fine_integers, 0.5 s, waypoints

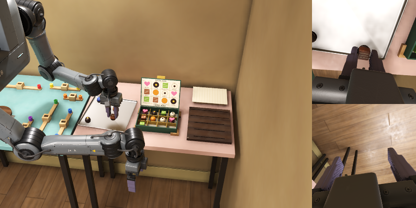R 575 -95 81, 0 0 -100, 0 -100 0, 94. L 357 262 72, 0 0 -100, 100 0 0, 27. Base. Camera 844 -916 1131, -18 76 -62, 97 23 0
57487,-9519,8118,-31407,-3,4,9400,35690,26226,7218,-22209,-22174,-48,2676,0,0,0

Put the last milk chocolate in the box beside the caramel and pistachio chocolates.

57525,-9600,8145,-31410,2,5,9400,50847,28096,7553,-21279,-23110,-33,2548,8,0,-1
